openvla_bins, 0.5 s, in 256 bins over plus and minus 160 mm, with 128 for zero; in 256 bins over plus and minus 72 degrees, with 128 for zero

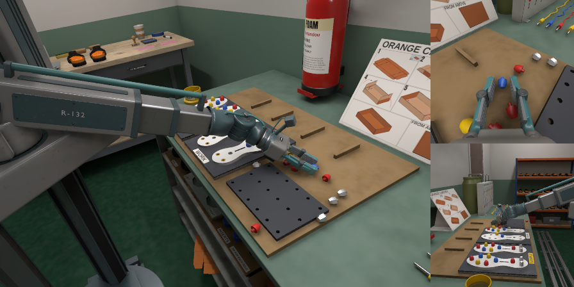R 270 60 764, 87 49 -4, -34 55 -77, 31. Base. Camera 525, -12 -83 -54

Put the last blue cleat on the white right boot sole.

128 128 128 128 128 128 0 128 128 128
